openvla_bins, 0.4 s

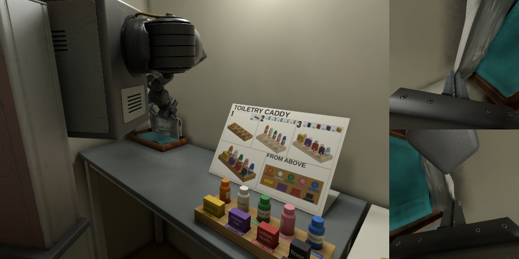R -108 -67 1253, 28 42 86, 47 -85 26, 4. L -237 -98 1369, 28 42 86, -46 85 -26, 4. Camera 1219, -1 -96 -27

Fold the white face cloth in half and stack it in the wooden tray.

117 147 122 124 127 132 10 117 147 122 124 127 132 12
